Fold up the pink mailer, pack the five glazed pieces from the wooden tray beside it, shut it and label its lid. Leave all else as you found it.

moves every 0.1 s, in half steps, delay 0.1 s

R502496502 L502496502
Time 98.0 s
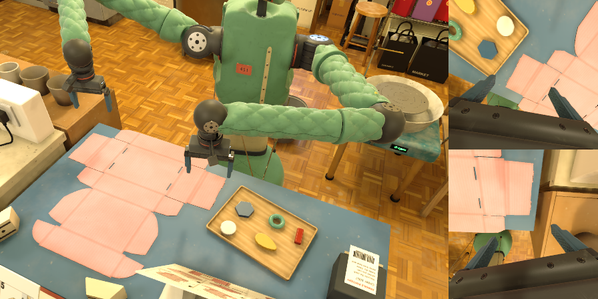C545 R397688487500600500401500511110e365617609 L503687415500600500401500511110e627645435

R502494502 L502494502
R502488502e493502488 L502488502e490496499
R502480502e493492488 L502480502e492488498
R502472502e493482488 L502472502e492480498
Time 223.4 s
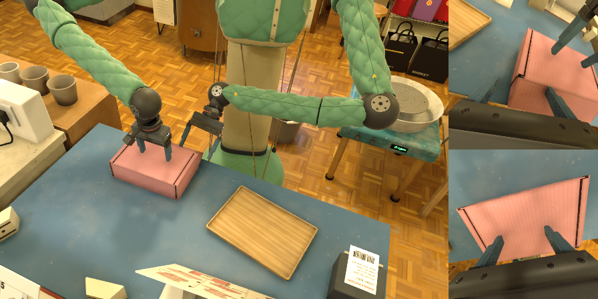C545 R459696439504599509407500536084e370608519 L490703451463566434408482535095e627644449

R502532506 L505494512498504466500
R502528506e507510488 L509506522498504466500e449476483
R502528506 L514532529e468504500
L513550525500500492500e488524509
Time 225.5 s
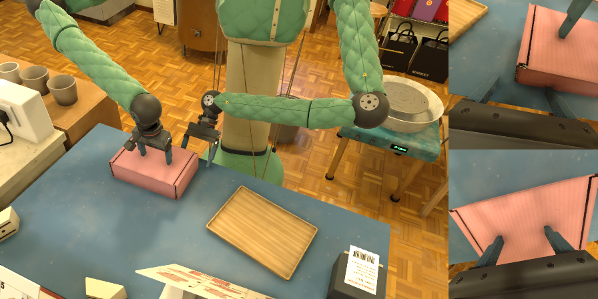C545 R459699439503600509407500536084e371608518 L490714452474571435407500538095e620644448

R502482506502500500482 L516446537e502488494
R496460504504500498500 L533422516e525466485
R488444503506500498470 L557410483e559446481
R482444503508500498500 L580412456494504494500e579422476
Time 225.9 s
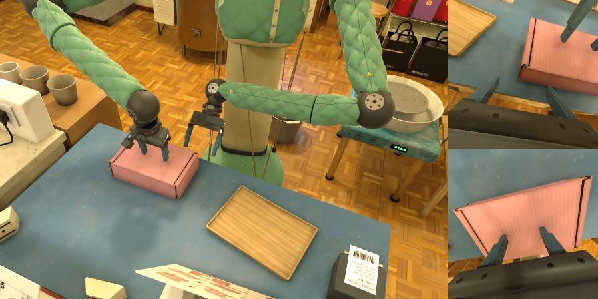C545 R458693439505599512407500536048e370605519 L496700454474571435407500537095e626638445

R480448503510500497482 L593426441485514483493e583406476
R478450501510500497500 L599446435479520473500e581400480
R474452499508500496500 L604462429476522469482e583400488
R480466501506500498500 L606478428474524467500e584410498
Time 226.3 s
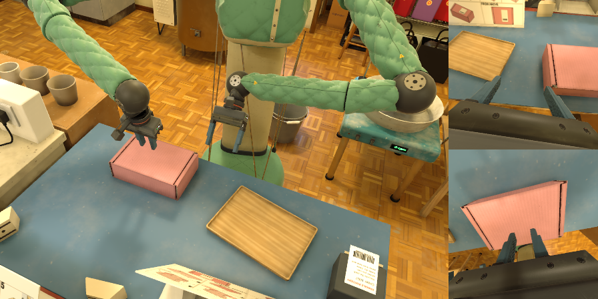C545 R453682439507598518407500536030e367600522 L518688440477566428414521547077e645617442

R494484502 L607490430474524467490e582420506
R502494502 L610494428474524467500e583420512
L612494428474524467489e581424518
R502498502 L610494428474524467500e579434524
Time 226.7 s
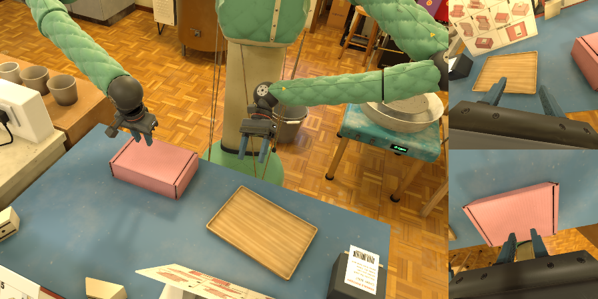C545 R452680439507598519407500536030e367599523 L541686425478557421433550555056e664599445

L607496430474524467489e592468539
L605496431474524467500e609504558
L607496432474524467489e607506565
L607494432474524469500e598504567
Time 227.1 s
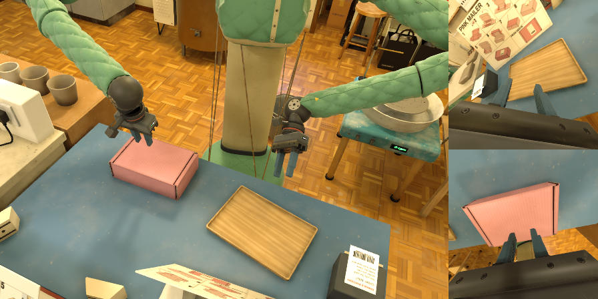C545 R452680439507598519407500536030e367600523 L564686410476548416459574553034e686595457

L608494428474526467496e592506571
L604498429474526467500e584512572
L604498427472524467500e569504563
L602502427472524469500e548492546
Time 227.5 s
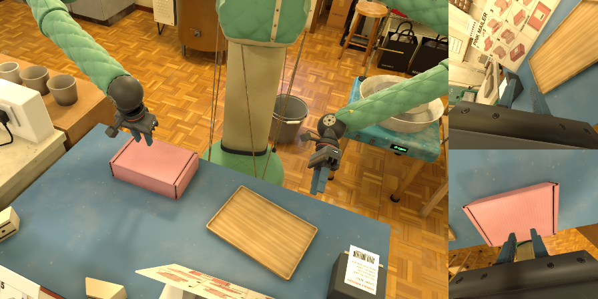C545 R452680439507598519407500536030e367600523 L587685394470538412489590543030e705596473

L596504425474526469500e536492536
L592506423481520475500e534516540
L583508432489510485500e524522531
L567508444494504494500e511510513
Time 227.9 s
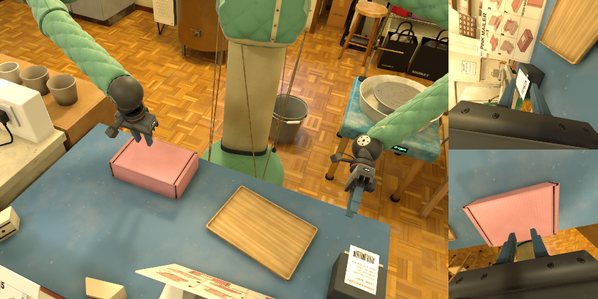C545 R452680439507598519407500536030e367600523 L607687378464532412511595530030e714596483

L548502459
L529502476500500500500
L512500491
hold
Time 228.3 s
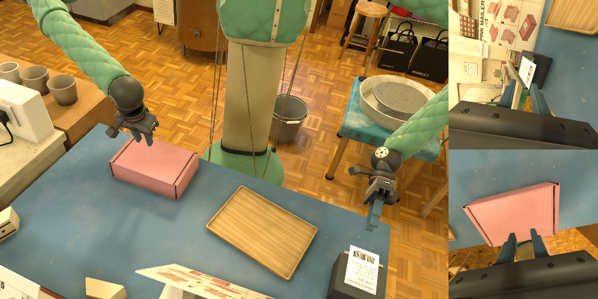C545 R452680439507598519407500536030e367600523 L614688372464531412512595529030e715597485

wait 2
L500496502
hold
R498498502 L498496502
hold
R498498504
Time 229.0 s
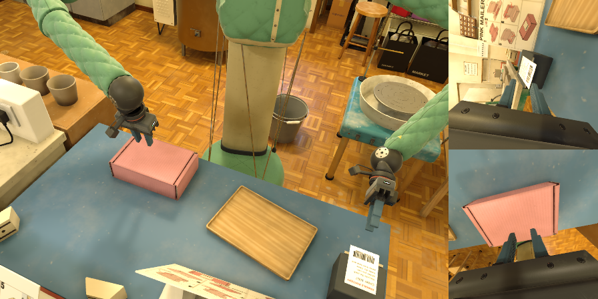C545 R452680439507598519407500536030e367600523 L614688372464531412512595529030e715597484

hold
hold
R500498502 L493516488486500505500
L487536475475500511500
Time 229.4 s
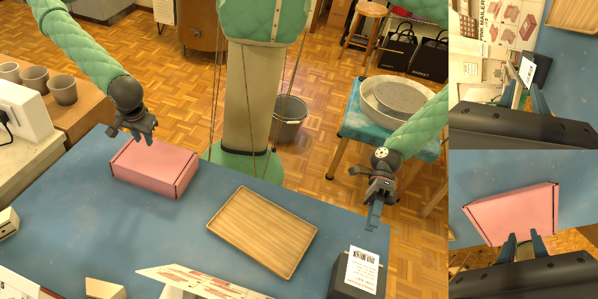C545 R452680439507598519407500536030e367599523 L614688372464530412512595528030e714599484

L484544469471500514500e454584470
R500498500 L484536467471500514500e448574465
L484522469473502511500
L485512475480500509500
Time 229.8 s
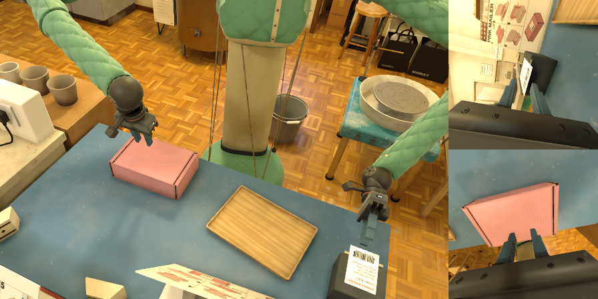C545 R452680439507598519407500536030e367600523 L610697364462508408503600507030e706614479

L487502481488500505500
L491498486
L498496492
hold
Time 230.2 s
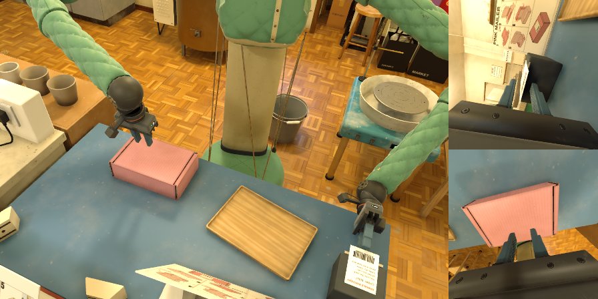C545 R451680439507598519407500536030e367600523 L608698360461500408500600500030e703617477

hold
L500498502500500500470
hold
hold
hold
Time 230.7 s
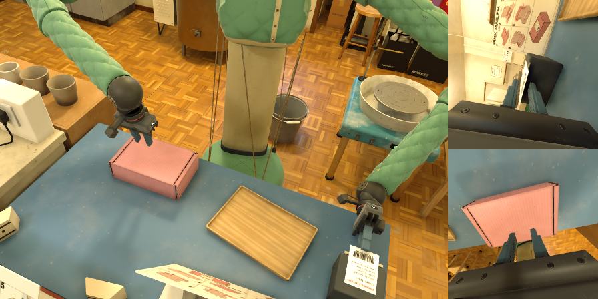C545 R451680439507598519407500536030e367600523 L608698360461500408500600500000e702618476

hold
hold
L502494504
L504484508
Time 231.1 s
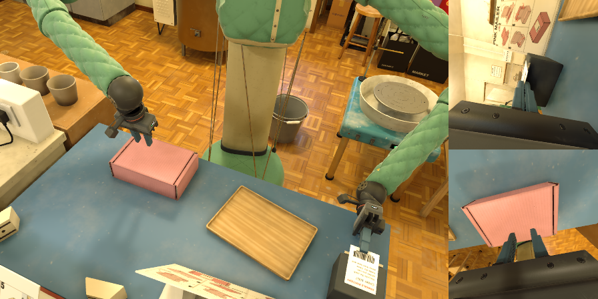C545 R451680439507598519407500536030e367600523 L608698360461500408500600500000e702617476

L507472514
L509452520e514478507
L507440522e518470509
L505456516
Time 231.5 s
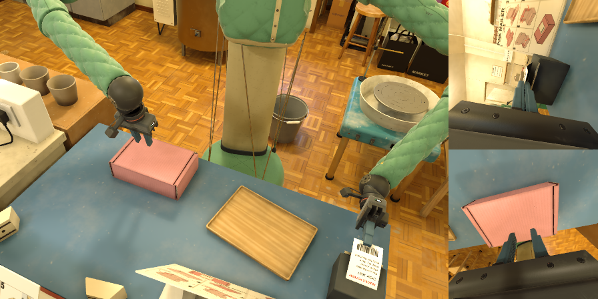C545 R452680439507598519407500536030e367599523 L610688363461500408500600500000e707612480

L500484506500500500500
hold
hold
hold
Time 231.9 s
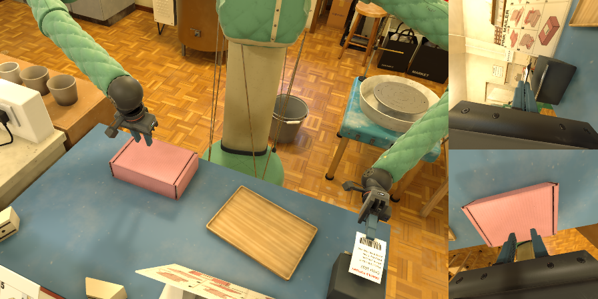C545 R451680439507598519407500536030e367600523 L610688363461500408500600500000e708611480

hold
hold
L502496504
hold
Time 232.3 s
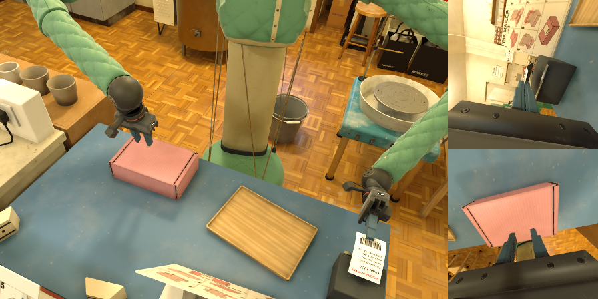C545 R451680439507598519407500536030e367600523 L610688363461500408500600500000e708611481

hold
hold
L456496532
L413496561e471520475
L392494574e462522468
